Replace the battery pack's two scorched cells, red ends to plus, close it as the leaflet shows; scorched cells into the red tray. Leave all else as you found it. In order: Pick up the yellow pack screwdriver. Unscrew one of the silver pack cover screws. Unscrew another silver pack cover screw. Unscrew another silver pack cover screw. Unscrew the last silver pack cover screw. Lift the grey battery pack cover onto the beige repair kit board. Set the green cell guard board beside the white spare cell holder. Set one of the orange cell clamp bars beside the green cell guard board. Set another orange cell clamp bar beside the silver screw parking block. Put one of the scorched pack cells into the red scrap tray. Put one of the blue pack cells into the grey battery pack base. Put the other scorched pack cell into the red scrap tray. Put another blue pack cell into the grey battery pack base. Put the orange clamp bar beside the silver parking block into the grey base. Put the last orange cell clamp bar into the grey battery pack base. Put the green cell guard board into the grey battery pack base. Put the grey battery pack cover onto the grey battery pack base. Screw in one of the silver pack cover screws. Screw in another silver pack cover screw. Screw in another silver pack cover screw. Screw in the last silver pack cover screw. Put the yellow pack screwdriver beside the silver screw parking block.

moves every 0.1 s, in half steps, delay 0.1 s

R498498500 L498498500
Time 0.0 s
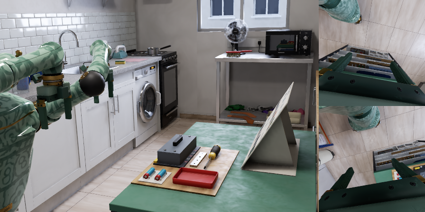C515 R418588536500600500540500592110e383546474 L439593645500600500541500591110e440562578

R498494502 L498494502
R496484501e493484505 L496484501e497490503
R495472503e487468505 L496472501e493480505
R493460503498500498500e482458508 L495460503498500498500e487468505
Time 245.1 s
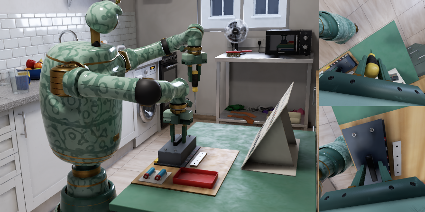C515 R519631602500600500593500463037e491563537 L542581673499600507593498537029e512544733

hold
hold
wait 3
R500496500
R500492500
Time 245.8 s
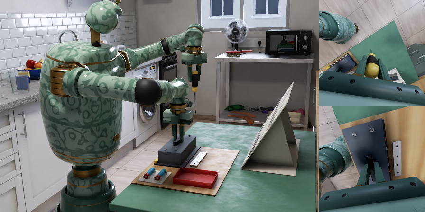C515 R519631602500600500593500463016e491563537 L542581673499600507593498537029e512544733

R498490500
R498490500
R498490500
hold
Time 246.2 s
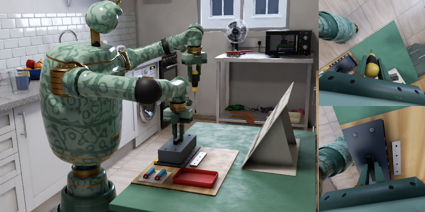C515 R519629602500600500593500463016e491562536 L542581673499600507593498537029e512544733

R500496502
hold
hold
R498488500
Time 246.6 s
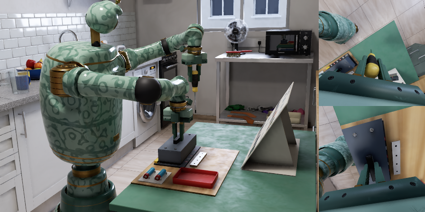C515 R519629602500600500593500463016e491562537 L542581673499600507593498537029e512544733

R498476500
R498464500
R502454498
R521450490
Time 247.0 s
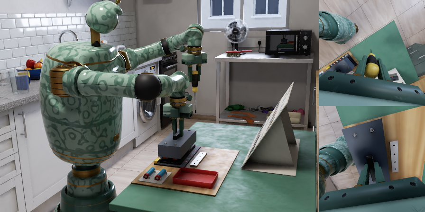C515 R519623602500600500593500463016e491559536 L542581673499600507593498537029e512544733

R543452479
R568474468
R590496460500502498500
R600504456500502498500
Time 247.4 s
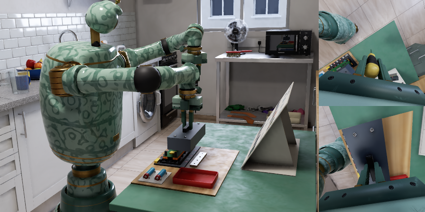C515 R531616597499600500593501463016e491553536 L542581673499600507593498537029e512544733

R600504456
R593506457
R584508463500502498500
R561518472
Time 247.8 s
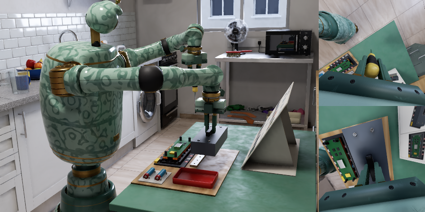C515 R552617587499600500593501462016e494553543 L542581673499600507593498537029e512544733

R539528482
R521536490
R507540497
R500542500
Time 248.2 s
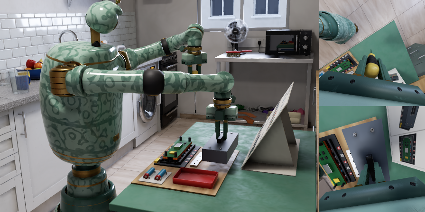C515 R559624584499600501592501462016e496558551 L542581673499600507593498537029e512544733

R500538500
R500522500
hold
hold
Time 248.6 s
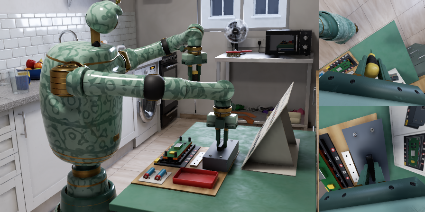C515 R560631584500600500592500462016e496563552 L542581673499600507593498537029e512544733

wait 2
R498500500498502500500
R498504500
R498506502
R498506500
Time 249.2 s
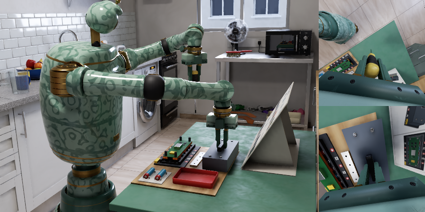C515 R560631584500600500592500461016e496563552 L542581673499600507593498537029e512544733

R498504500
hold
hold
R500500500500500500521
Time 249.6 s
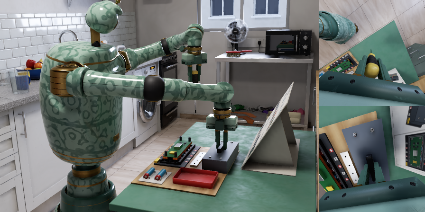C515 R560632584500600500592500461016e496564552 L542581673499600507593498537029e512544733

hold
hold
hold
R498490502
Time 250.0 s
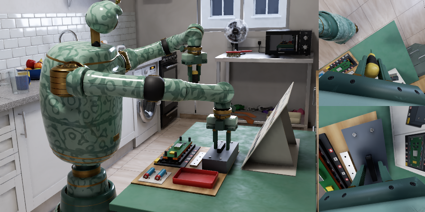C515 R560633584500600500592500461037e496564553 L542581673499600507593498537029e512544733

R498472502
R489460504500500500508
R476456509
R452468522500498500500e491482457
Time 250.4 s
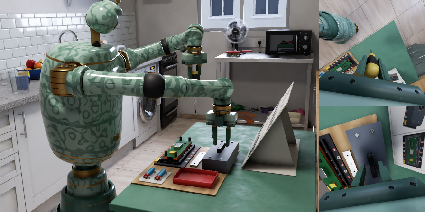C515 R559628584500600500592500461038e496560551 L542581673499600507593499537029e512544733

R423488535e487496448
R407502543
R402506546500498500500
R402506546
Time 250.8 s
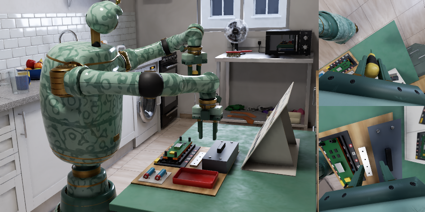C515 R544624591500600499592499462045e493558541 L542581673499600507593499537029e512544733

R404506545
R416506539
R436506531502498502500
R459504520
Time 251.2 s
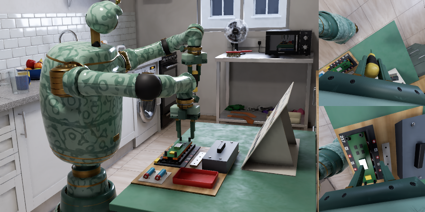C515 R524625600501600499593499463045e492559537 L542581673499600507593499537029e512544733

R482500508
hold
hold
R498500502
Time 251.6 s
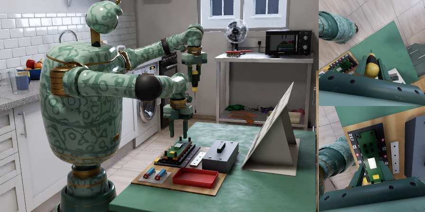C515 R519626603500600500593500463045e491560537 L542581673499600507593498537029e512544733

R498510502
R500524500
R500532500
R498530500
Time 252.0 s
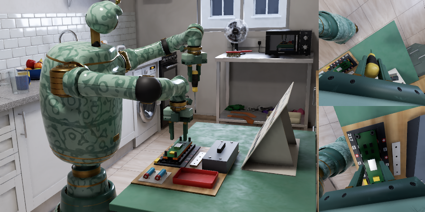C515 R519629603500600500593500463045e492561537 L542581673499600507593498537029e512544733

R498526500
R500524500
R500518500
hold
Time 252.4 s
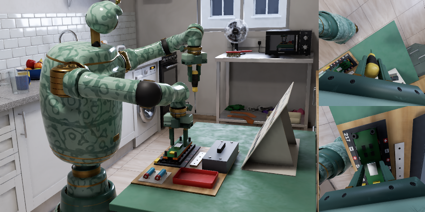C515 R519636603500600500593500464045e491565538 L542581673499600507593498537029e512544733

hold
R498500500500500500460
R498500500500500500460
R500500500500500500460
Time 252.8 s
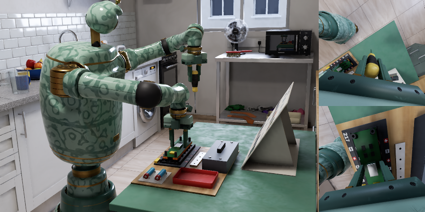C515 R519636603500600500593500464030e491566538 L542581673499600507593498537029e512544733

R498498500500500500477
hold
hold
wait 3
R500490500
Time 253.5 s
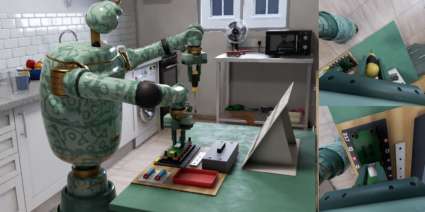C515 R519636603500600500593500463023e491566538 L542581673499600507593498537029e512544733

R500480500
R498470500
R497464497500502500500
R492458478500514500500
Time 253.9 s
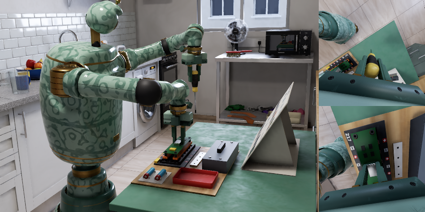C515 R519631603500600500593500463023e491563537 L542581673499600507593498537029e512544733

R487462454500528500500
R478480424500540500500 L498498500
R472498402500550502500e449512415
R470508393500556502500
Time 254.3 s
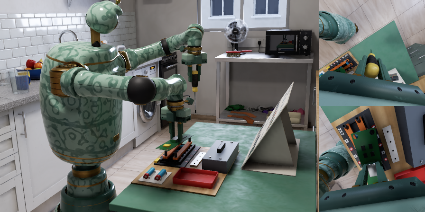C515 R516625590501600501582500442023e487560527 L542581674499600507593499537029e512544734

R470510391498556502500
R470508391498554502500
R470508393498554500500
R468510393500556500500
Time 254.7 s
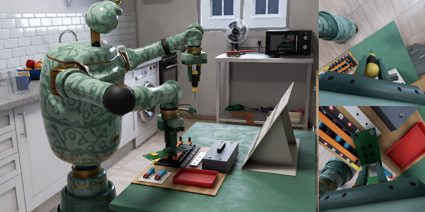C515 R509627567500600500551500414023e472563509 L542581674499600507593499537029e512544734

R468510391500556502500
R470508391500556502500
R470508393500554500500
R471508398498552500500
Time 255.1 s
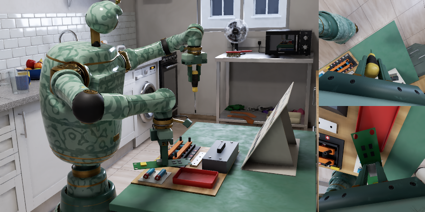C515 R503629543500600501510501400023e452564496 L542581673499600507593499537029e512544734

R473510406498548502500
R480518430500538502500
R487526456500528500500
R493534476498524500500
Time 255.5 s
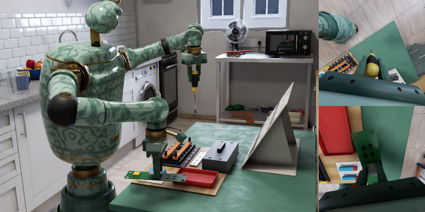C515 R497633525500600501477501403023e436564490 L542581673499600507593498537029e512544734

R498540489498522500500
R500542498500518500500
R500536500500512500500
R498520500
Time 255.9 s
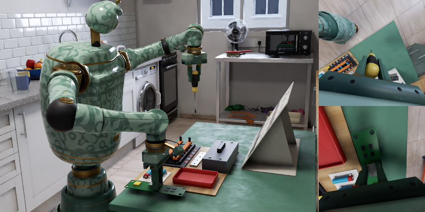C515 R497642523499600500463500407023e435568491 L542581673499600507593498537029e512544734

R498506502
R498500502500500498500
hold
R500498500
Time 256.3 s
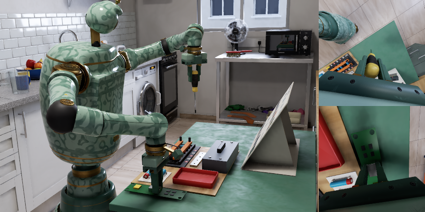C515 R497644523500600500461500408023e435569491 L542581673499600507593498537029e512544734

hold
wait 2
R500504500
R500508500
R498508500
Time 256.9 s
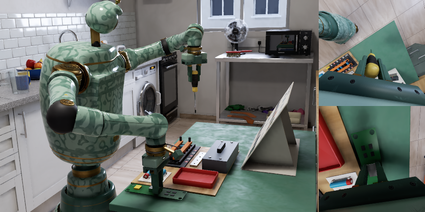C515 R497645523500600500462500408023e435569491 L542581673499600507593498537029e512544734

R498506500
hold
hold
R500500502500500500521
hold
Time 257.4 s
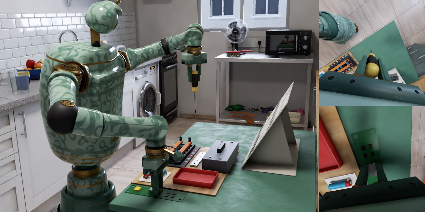C515 R497646523500600500462500408023e435570491 L542581673499600507593498537029e512544734

hold
hold
R498496500
R498484500
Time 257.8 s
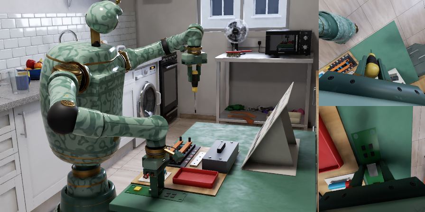C515 R497646523500600500462500408044e435570491 L542581673499600507593498537029e512544734

R500472502500498500484
R502460517500488500500
R508452539500476500500
R515460571500458500500
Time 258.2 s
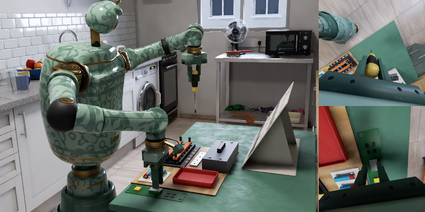C515 R497639526500600500467500405028e435568491 L542581673499600507593498537029e512544734

R521474601500444502500
R523480613500440502500e591492532
R524480616500440500500
R522478615500438500500
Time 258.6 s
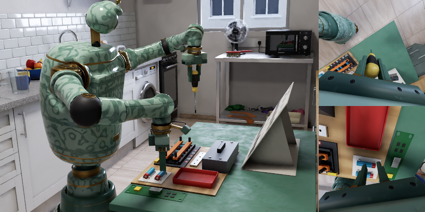C515 R502633547500600500508500400028e450566495 L542581673499600507593498537029e512544734

R522478615500438500500
R524478616500440498500
R524478616502440498500
R524478616502440500500
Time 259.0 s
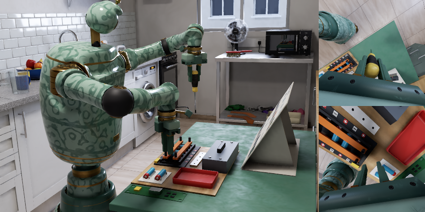C515 R508628573500600499553499415028e471564508 L542581673499600507593498537029e512544733

R522480615502440500500
R523482613502440500500
R522488607502442500500
R516510575502456498500
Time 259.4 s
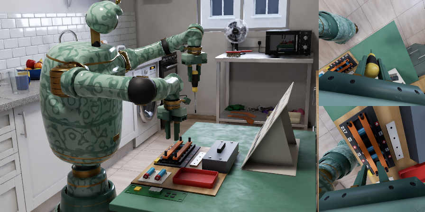C515 R513624598499600499585500448028e487560528 L542581674499600507593498537029e512544733

R508532539502474498500
R503526513502488498500
R502508502
hold
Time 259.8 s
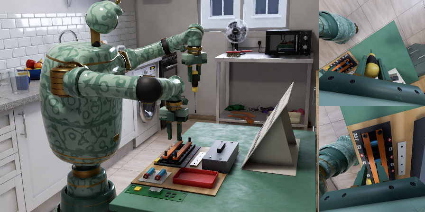C515 R515629606500600500593500464028e492561538 L542581673499600507593498537029e512544734

hold
R498516498
R498532498
R498534500
R500526500
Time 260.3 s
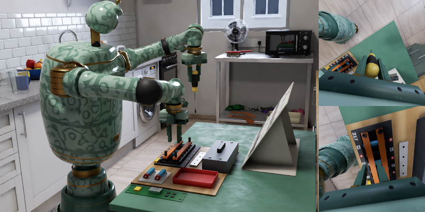C515 R515633605500600500593500464028e492564538 L542581674499600507593498537029e512544734

R498524500
R498522500
R500514500
hold
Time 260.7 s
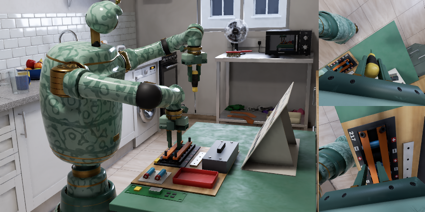C515 R515638605500600500593500464028e492567539 L542581674499600507593498537029e512544734

hold
R498498500500500500472
hold
hold
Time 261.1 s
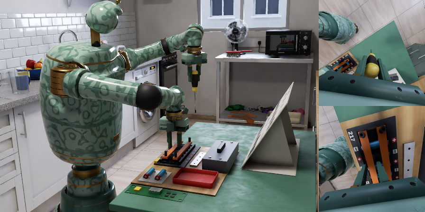C515 R515639605500600500593500464020e491568539 L542581674499600507593498537029e512544734

hold
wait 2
R500488500
R500474500
R498460500
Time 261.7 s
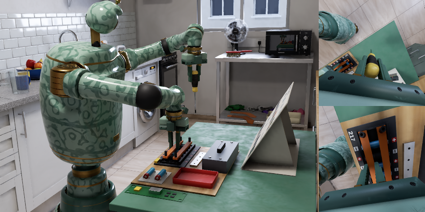C515 R515638605500600500593500464017e492567539 L542581674499600507593498537029e512544734

R497448497500504500500
R494438482500516500500
R490438461500528500500
R483468429500538502500
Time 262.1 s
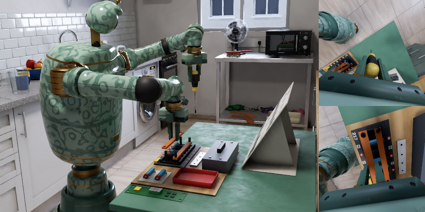C515 R514627604500600500591500459017e491560536 L542581674499600507593499537029e512544734

R476502403498546502500
R473518390498550500500e438522407
R473520390500550500500
R473520390500548502500
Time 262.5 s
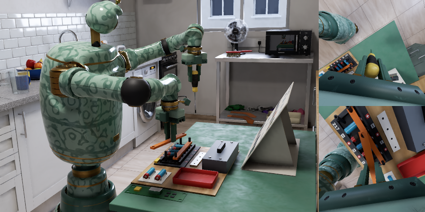C515 R510625585501600500572500431017e481561519 L542581673499600507593499537029e512544734

R473520390500548502500
R473520390498550500500
R473520390498550500500
R473518390500550502500
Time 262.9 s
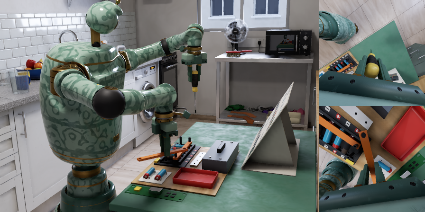C515 R504629561500600500542500409017e462564502 L542581674499600507593499537029e512544734

R475518390500550502500
R475518390498548500500
R473520390498548500500
R472518392500548500500
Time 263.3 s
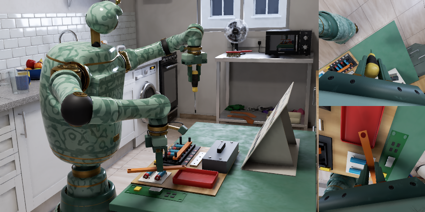C515 R498633536500600500506500400017e442565492 L542581673499600507593499537029e512544734

R475518396500546500500
R479522416498540500500
R484528439498530500500
R491532465500520500500
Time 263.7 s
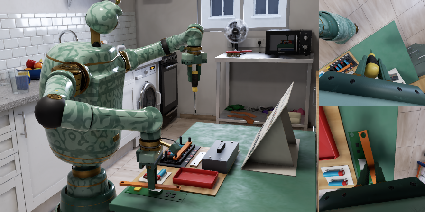C515 R493638515500600501471501404017e427565489 L542581673499600507593498537029e512544734

R497532485500512500500
R499520496498506500500
hold
hold
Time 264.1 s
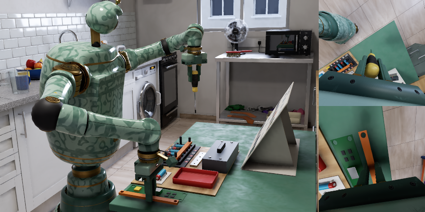C515 R492644510500600500461500408017e426567489 L542581673499600507593498537029e512544734

hold
R500500500
R502504500
R502508500502500500500
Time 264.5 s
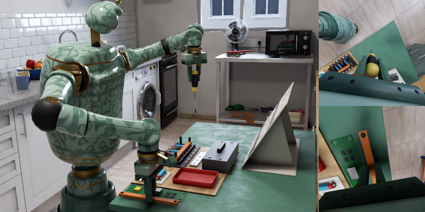C515 R492644510500600500461500408017e426567489 L542581673499600507593498537029e512544733

R502508500
R500506500
R498504500
hold
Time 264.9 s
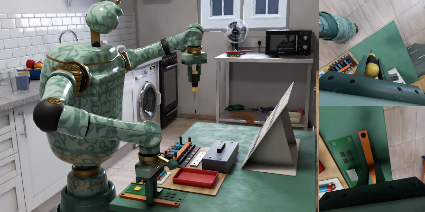C515 R492646510500600501461501408017e427567489 L542581673499600507593498537029e512544733

hold
R500500500500500500500
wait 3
R498500500500500500511
hold
hold
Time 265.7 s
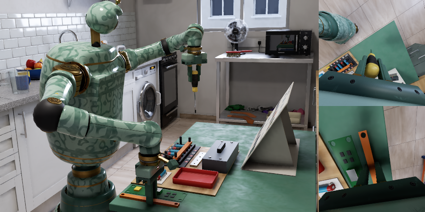C515 R492646510499600501461500408028e427567489 L542581674499600507593498537029e512544734

hold
R500494500
R500486500
R501474506498496498500
R506460522498486498500
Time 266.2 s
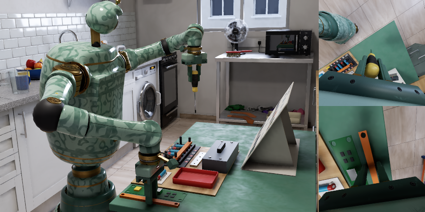C515 R492645509499600501461500408028e426567489 L542581673499600507593498537029e512544734

R513456544500474500500
R526466577500460500500
R533478603500450500500
R536484610500446500500
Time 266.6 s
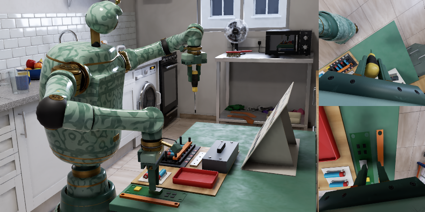C515 R495637519501600500480500402028e431566490 L542581673499600507593498537029e512544733

R538484610500446500500
R537482612500446500500
R537480612500448500500e597492543
R537480612500448500500e597488554
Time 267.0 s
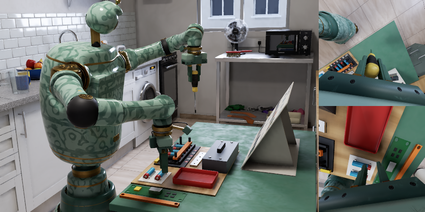C515 R504633544500600500521500402028e451567495 L542581673499600507593498537029e512544733

R535482612500446500500e593488561
R535482612502446500500
R536482610502448500500
R538480610500446498500
